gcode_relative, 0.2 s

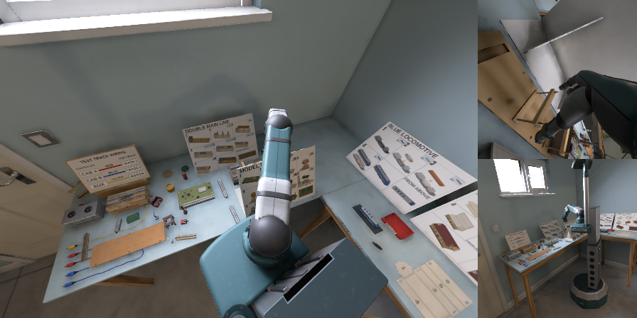R 431 -328 93, 9 43 -90, -98 21 0, 72, tips 15 -12 123, 15 106 123, 6 44 74. Base. Camera 4 132 858, 53 -34 -78, -54 -84 0

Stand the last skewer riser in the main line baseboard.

G91 G1 X1.5 Y0.5 Z19.1 A0.0 B-1.8 C1.4 S71.7
